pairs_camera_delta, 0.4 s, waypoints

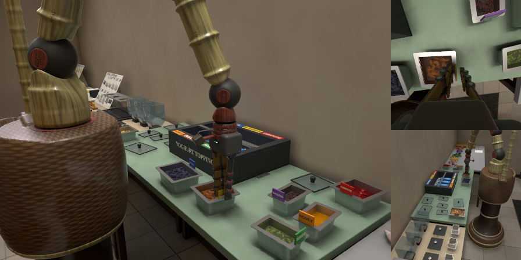R 84 172 847, 3 96 29, 46 24 -86, 22. Base. Camera 491, -3 -96 -29

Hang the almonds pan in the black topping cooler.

position x=+0 y=+0 z=+0 rotation rx=+0.0 ry=+0.0 rz=+0.0 grip=-21 | base forward=+0 left=+0 turn_left=+0.0
